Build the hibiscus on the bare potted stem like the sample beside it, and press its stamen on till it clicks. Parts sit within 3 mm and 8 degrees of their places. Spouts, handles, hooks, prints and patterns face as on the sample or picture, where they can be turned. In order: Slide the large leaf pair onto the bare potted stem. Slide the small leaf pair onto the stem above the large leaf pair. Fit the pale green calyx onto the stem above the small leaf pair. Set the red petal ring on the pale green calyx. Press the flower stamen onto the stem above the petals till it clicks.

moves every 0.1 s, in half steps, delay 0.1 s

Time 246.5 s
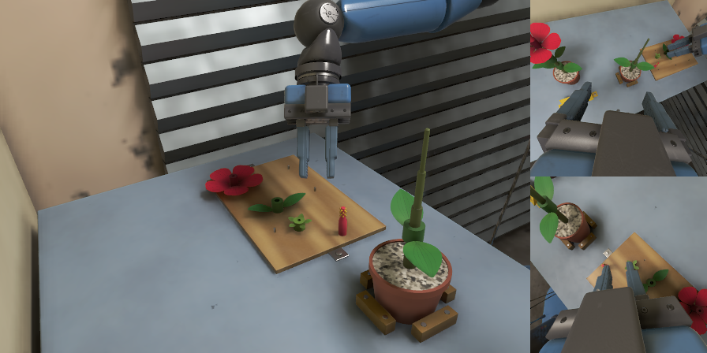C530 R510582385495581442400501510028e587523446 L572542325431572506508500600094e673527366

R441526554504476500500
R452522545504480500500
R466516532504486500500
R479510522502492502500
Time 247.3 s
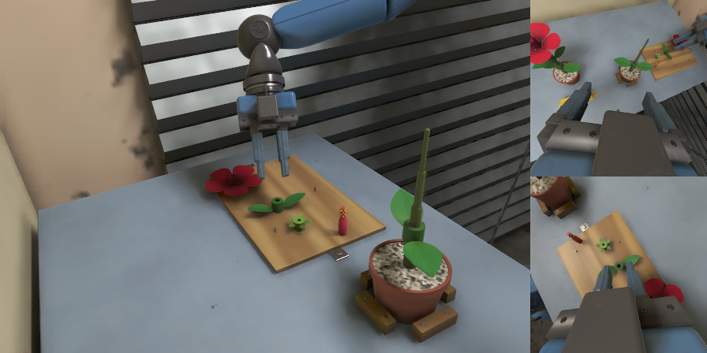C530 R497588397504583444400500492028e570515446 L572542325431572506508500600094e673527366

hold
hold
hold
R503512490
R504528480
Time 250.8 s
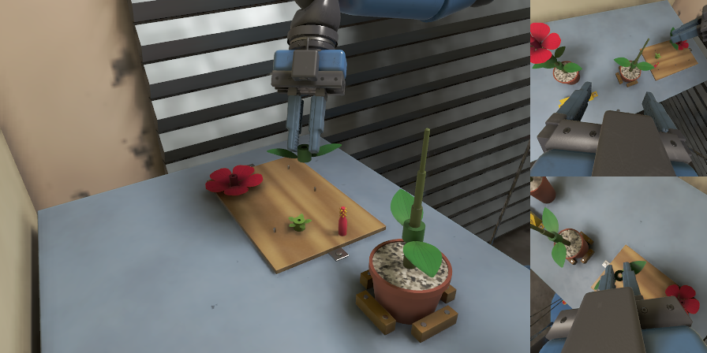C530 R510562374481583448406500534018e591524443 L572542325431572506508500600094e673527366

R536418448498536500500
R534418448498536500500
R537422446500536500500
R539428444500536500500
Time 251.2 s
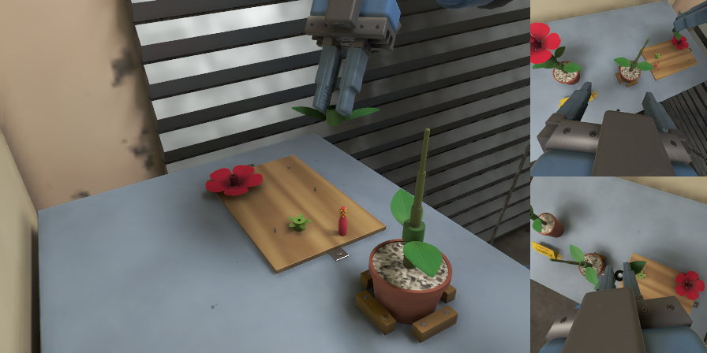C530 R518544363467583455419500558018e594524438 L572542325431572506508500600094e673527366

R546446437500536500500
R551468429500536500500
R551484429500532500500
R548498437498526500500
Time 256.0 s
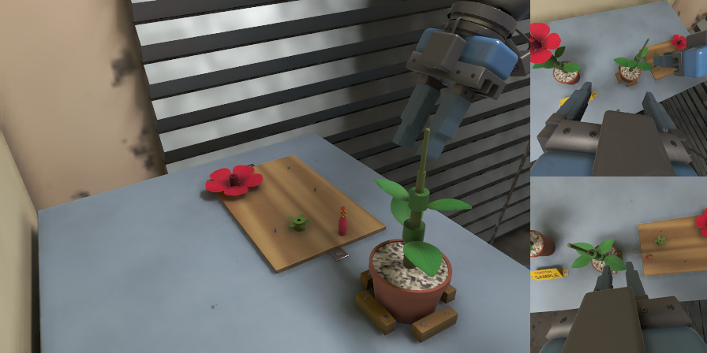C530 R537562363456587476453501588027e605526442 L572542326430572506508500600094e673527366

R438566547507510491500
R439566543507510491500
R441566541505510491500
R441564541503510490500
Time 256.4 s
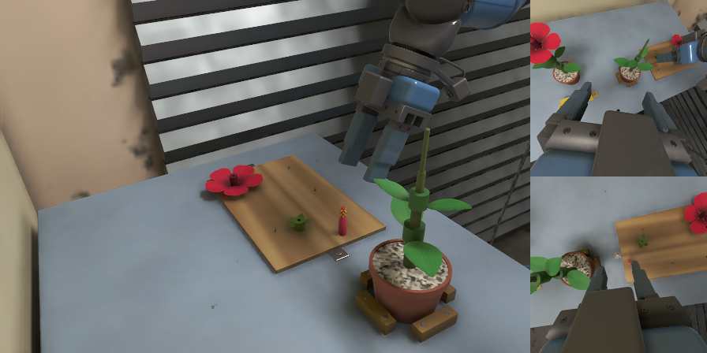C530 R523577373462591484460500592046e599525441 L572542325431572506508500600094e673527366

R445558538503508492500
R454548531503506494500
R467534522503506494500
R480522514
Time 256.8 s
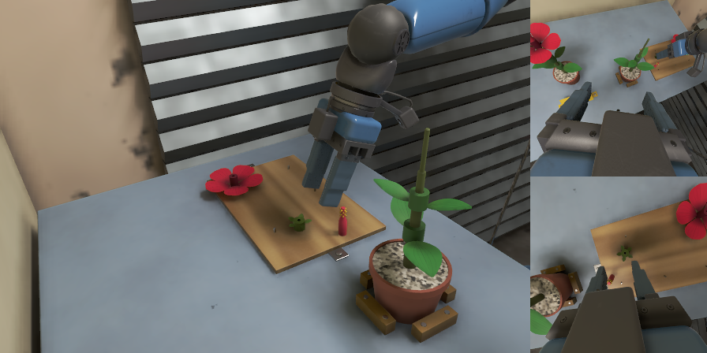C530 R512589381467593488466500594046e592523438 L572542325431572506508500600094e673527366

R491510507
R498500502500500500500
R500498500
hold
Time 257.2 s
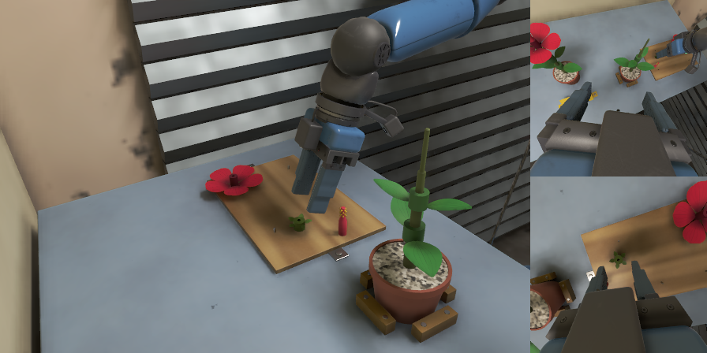C530 R510591382468594488467500594046e591523438 L572542325431572506508500600094e673527366

hold
R492514499
R484528496
R482532496
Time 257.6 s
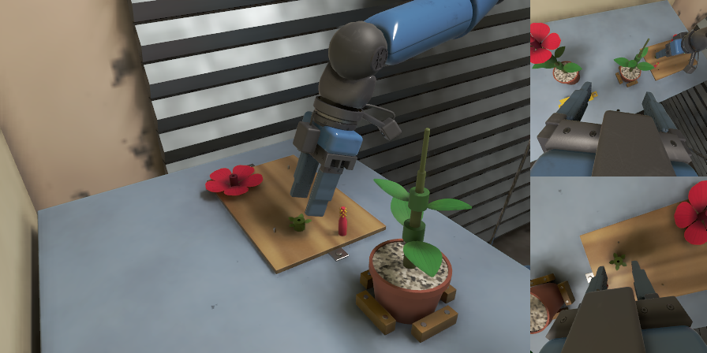C530 R508594382468594488467500594046e589522436 L572542325431572506508500600094e673527366

R484530496
R490528497
R494522497
R498512500
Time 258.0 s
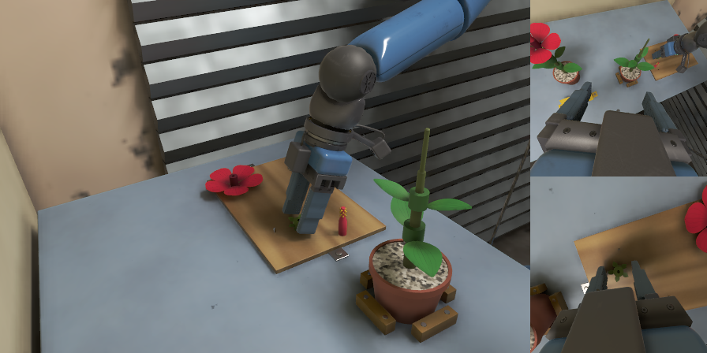C530 R505601381468594488467500594046e585520433 L572542325431572506508500600094e673527366

hold
hold
R500500500500500500497
hold
R500500500500500500497
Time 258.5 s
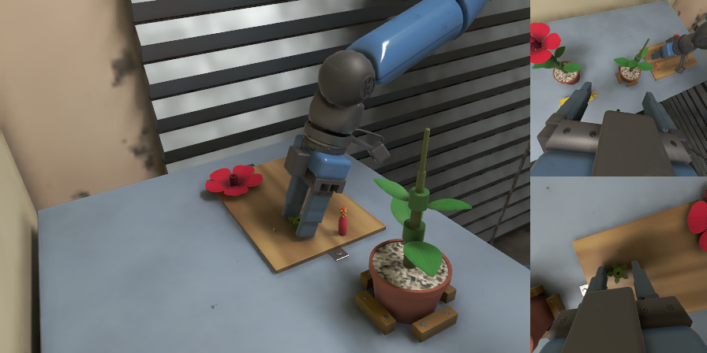C530 R505601381468594488467500594046e585520433 L572542325431572506508500600094e673527366

R502500500500500500497
hold
R500500500500500500497
hold
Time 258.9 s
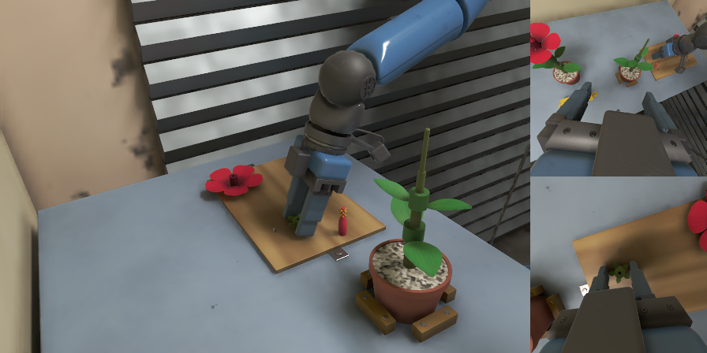C530 R505601381468594489467500594037e585520433 L572542325431572506508500600094e673527366

R500500500500500500497
hold
R500500500500500500497
hold
R500500500500500500497
R500500500500500500497
R500500500500500500497
hold
R500500500500500500497
hold
R500496500
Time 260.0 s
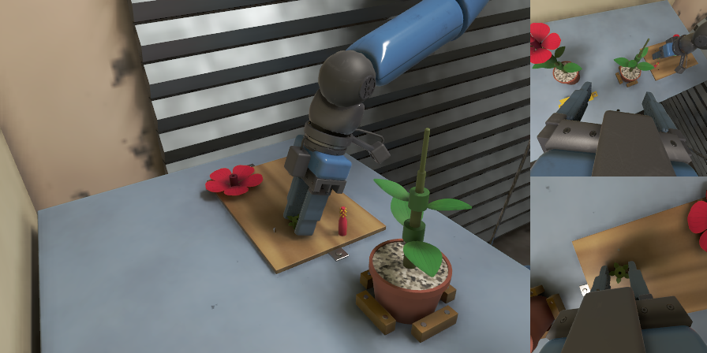C530 R505601381468594489467500594035e585520433 L572542325431572506508500600094e673527366

R500478500
R502456496500498500500
R512434483500488500500
R524418469500478500500
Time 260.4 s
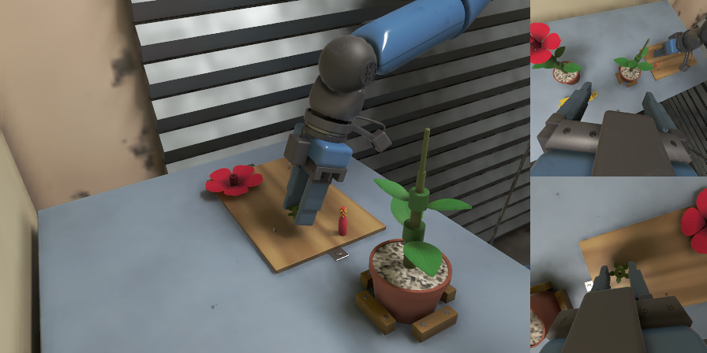C530 R506592379468594487463500593035e587521435 L572542325431572506508500600094e673527366

R531410459500470500500
R536412454500466500500
R536412454500466500500
R536412452500464498500
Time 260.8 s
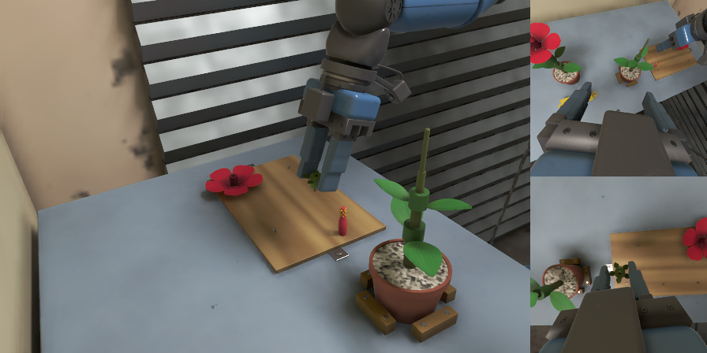C530 R514572370472594480442500581035e590522435 L572542325431572506508500600094e673527366

R534412452500464498500
R534412454500466500500
R536412454500466500500
R538414452500466500500
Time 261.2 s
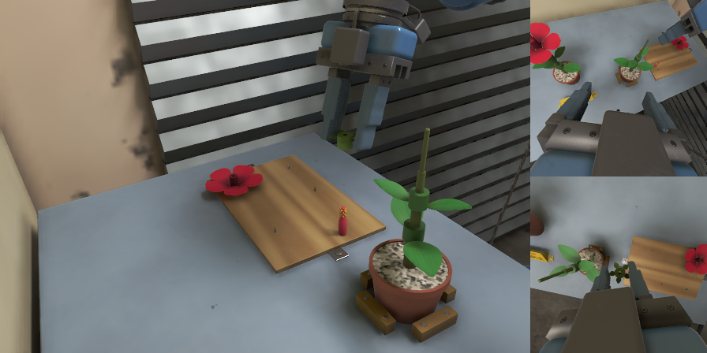C530 R522552359478594473422500563035e588520430 L572542325431572506508500600094e673527366

R540424448500464500500
R543436445500466500500
R547464443500470498500
R544492447500474498500
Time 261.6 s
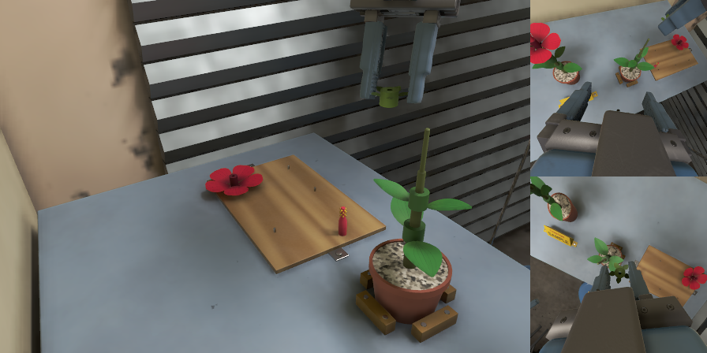C530 R532539347486594469409500541035e586516422 L572542325431572506508500600094e673527366

R531510461500484500500
R514518480500492500500
R505514495
hold
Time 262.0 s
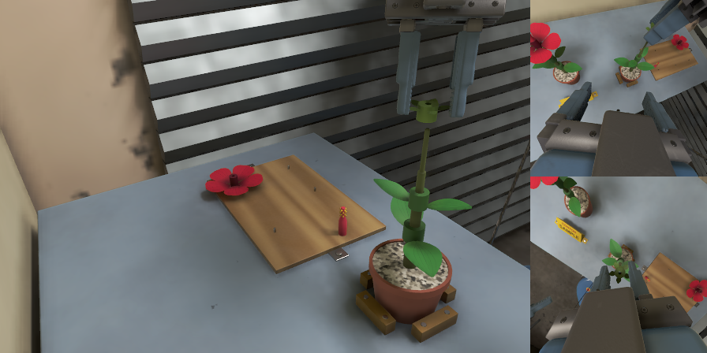C530 R536542342489594468406500533035e587516420 L572542325431572506508500600094e673527366

R500500500
R500500500
hold
hold
R502502500
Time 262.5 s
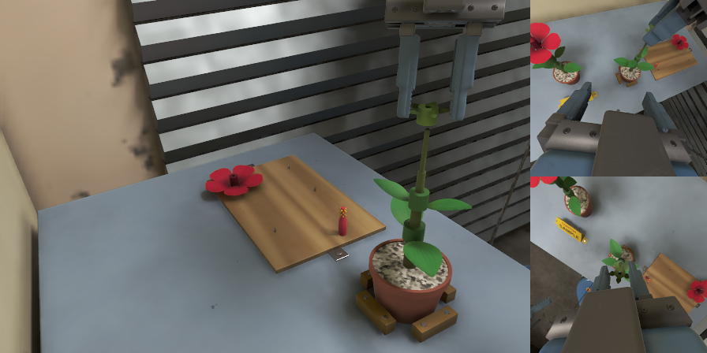C530 R536542342489594468406500533035e587516420 L572542325431572506508500600094e673527366

R504506502
R504512502
R502516500
R500524500
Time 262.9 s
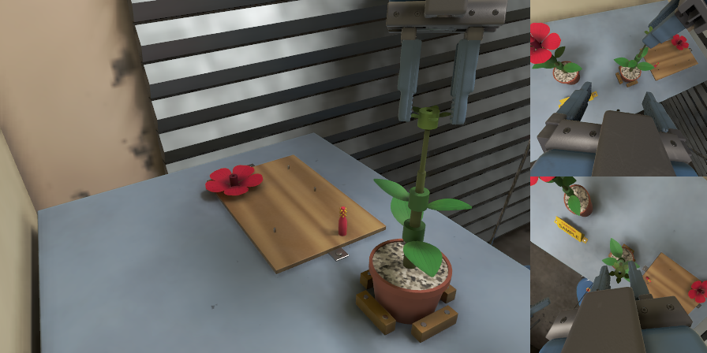C530 R536544342489594468406500533035e588516421 L572542325431572506508500600094e673527366

R500536502
R500540502
R500540500498500500497
R500532500
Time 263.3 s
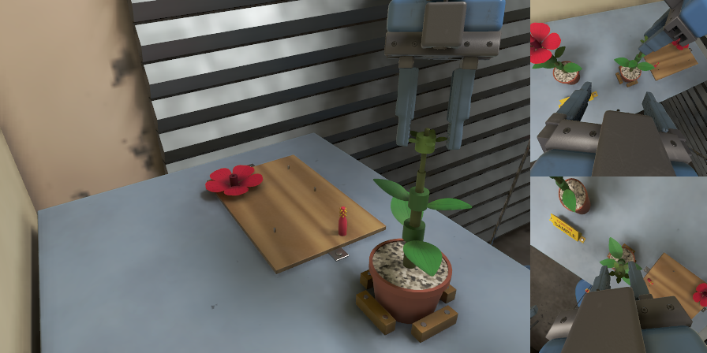C530 R536552342489594468406500533035e589518423 L572542325431572506508500600094e673527366

R500520502
R502510502
hold
R500500500
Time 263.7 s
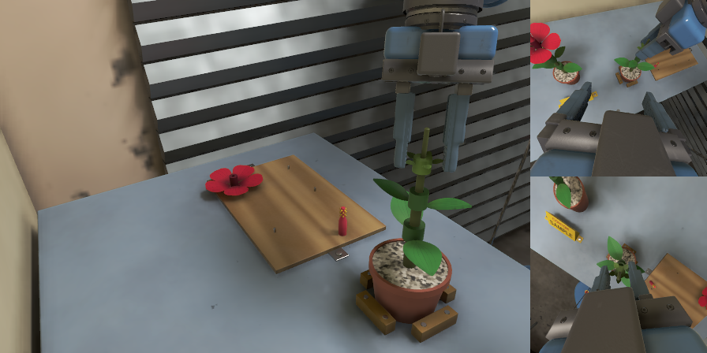C530 R536556342489594467406500533035e590518423 L572542325431572506508500600094e673527366

hold
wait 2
R500500500502500500509
hold
hold
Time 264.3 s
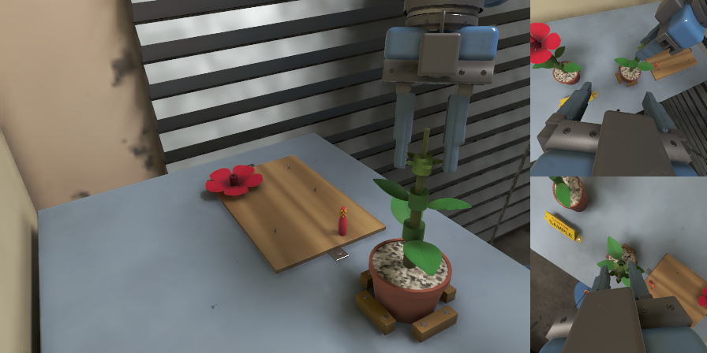C530 R536556342489594468406500533035e590518423 L572542325431572506508500600094e673527366

hold
hold
hold
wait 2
R506486517
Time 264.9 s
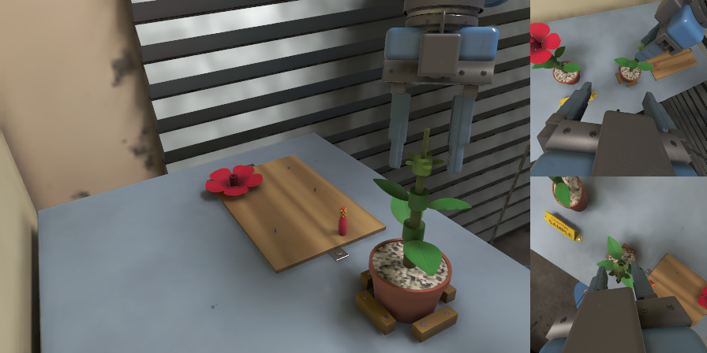C530 R536556342489594468406500533044e590518423 L572542325431572506508500600094e673527366

R510474535
R501472559500504500500
R489478577500510500500
R468498581500516500500
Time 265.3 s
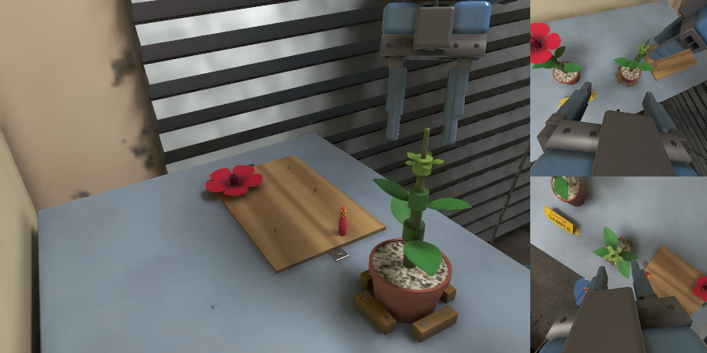C530 R536551354488594468407500536044e593521430 L572542325431572506508500600094e673527366

R449520579500520500497
R437536573500522500500
R438542569500524500500
R438544567500524500497
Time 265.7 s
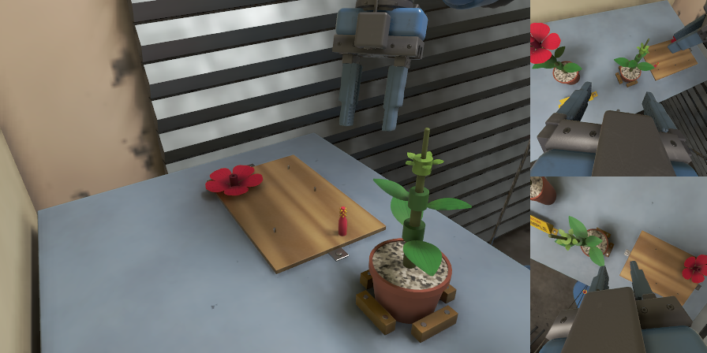C530 R524557371483594470414501551041e593523438 L572542325431572506508500600094e673527366

R438544567502522502500
R440544569502522502497
R440546569500522500500
R438546567500522500497
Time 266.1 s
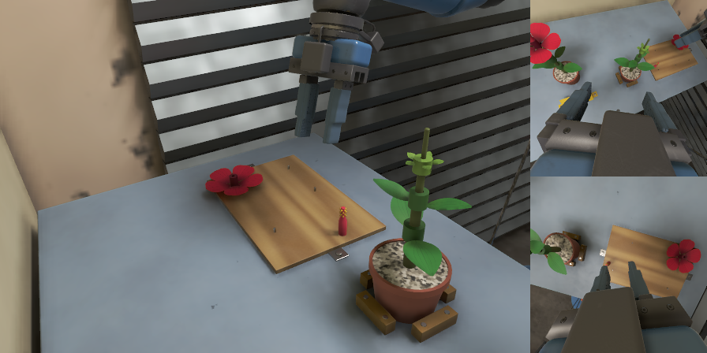C530 R510568386478594474424501565035e591524442 L572542325431572506508500600094e673527366

R438544567500522502500
R440544569500524502497
R440544569502524500500
R438542567502522500497
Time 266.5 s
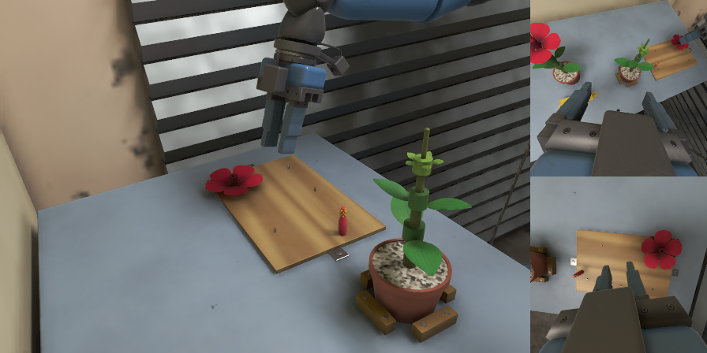C530 R496578401474594478437500578029e585522444 L572542325431572506508500600094e673527366

R440542565500522500500
R447538560500520502500
R456532551502516502500
R468522536502512500500
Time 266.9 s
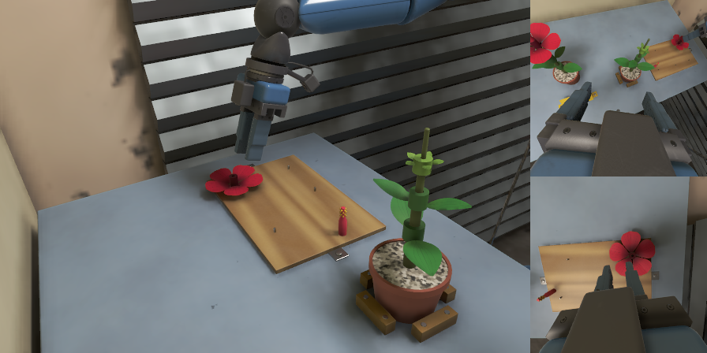C530 R484587414471594482449500586026e577519446 L572542325431572506508500600094e673527366

R479512524500508500500
R491506511500504500500
hold
R500500500
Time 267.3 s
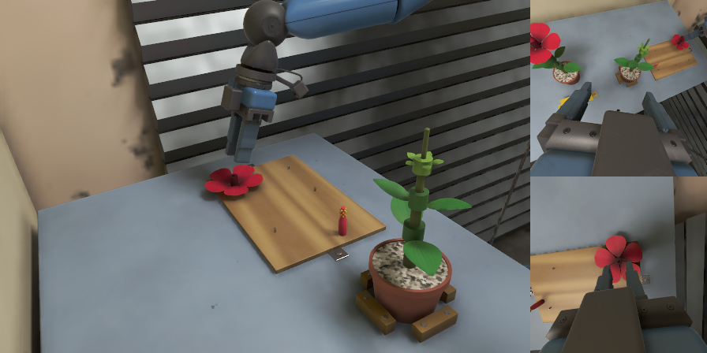C530 R481589418470594484452500588026e575518446 L572542325431572506508500600094e673527366

hold
hold
hold
R494514497
R489528493
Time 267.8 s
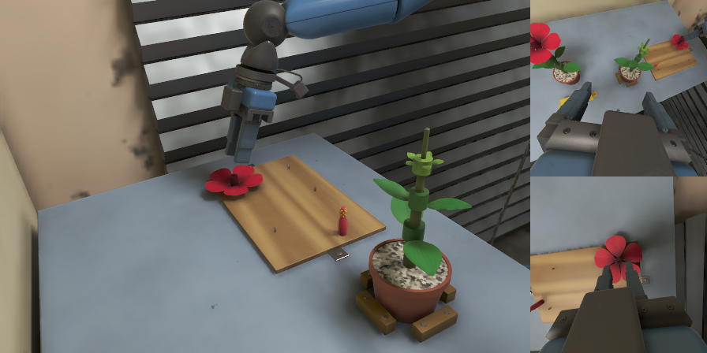C530 R480590417470594484452500588026e574517446 L572542325431572506508500600094e673527366

R487532492
R487530494
R491528495
R494522497
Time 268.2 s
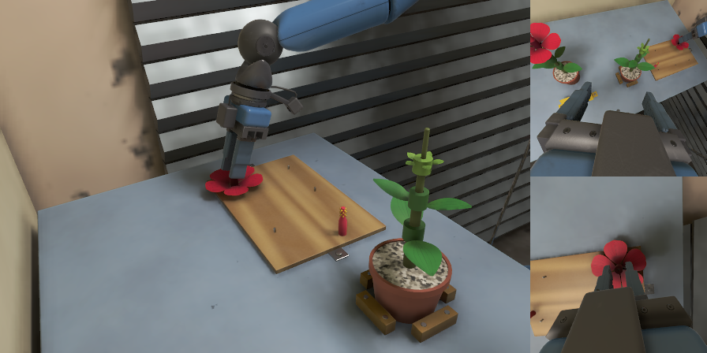C530 R478597416470594484452500588026e568514444 L572542325431572506508500600094e673527366

R498510500
R500502500
hold
hold
R500498500500500500496
